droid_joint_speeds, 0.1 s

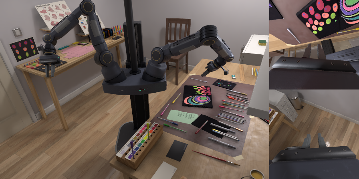R joints 46 -13 -12 113 27 48 -79, 312 -479 348, 61 2 -80, 3 -100 0, 24. L joints 51 46 -62 95 19 69 -70, -24 520 124, -33 -54 -78, 70 -69 19, 20. Torso joints 538. Base. Camera 1304 171 820, -85 -12 -51, -8 99 -10

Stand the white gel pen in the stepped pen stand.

[0.00, -0.02, 0.01, -0.03, -0.02, 0.03, 0.04, 0.78, 0.61, 0.54, 0.08, -0.63, 0.13, 0.09, 0.35, 0.82, -0.013, 0.000, 0.000, 0.00]
